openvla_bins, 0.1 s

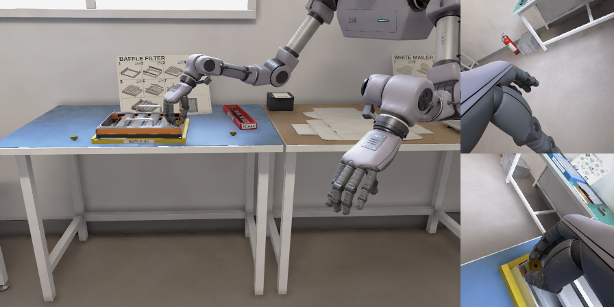R -194 -120 1398, 0 94 34, -80 21 -57, 18, tips 14 28 124, 22 61 126, 5 61 125, -11 54 122, -30 55 109. L 251 86 762, -1 94 34, 84 -18 51, 96, tips 15 12 123, 26 -105 124, 5 -106 125, -16 -106 122, -40 -102 103. Base. Camera 1225, 1 -94 -34

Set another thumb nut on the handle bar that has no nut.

128 128 128 128 157 139 7 128 128 128 128 128 128 128 128 128 128 128 128 128 128 128 128 128 128 128 128 128 255 128 128 128 128 128 128 128 128 128 128 128 128 128 128 128 128 128 128
